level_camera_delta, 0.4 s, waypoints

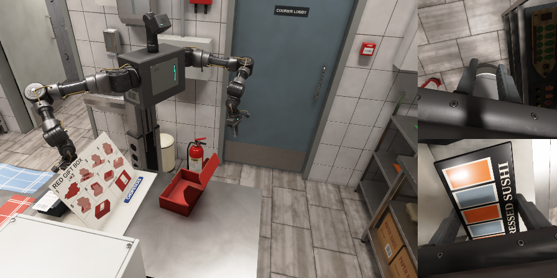R -653 986 1025, 0 100 0, -96 0 27, 82. L 196 898 1364, 15 98 -15, -58 -4 -82, 30. Base. Camera 1930, 2 57 82, 100 -4 0

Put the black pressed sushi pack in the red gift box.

R514354489499492488498 L501500501 B500500500
